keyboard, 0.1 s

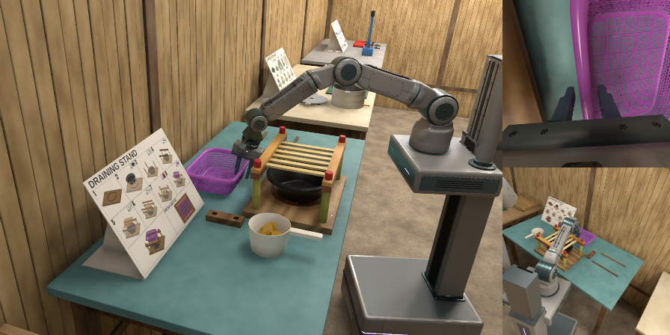R -5 722 1463, -20 98 6, -94 -21 28, 34. Base. Camera 771, 2 43 90, 100 -4 0

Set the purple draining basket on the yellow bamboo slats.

> f1 x4
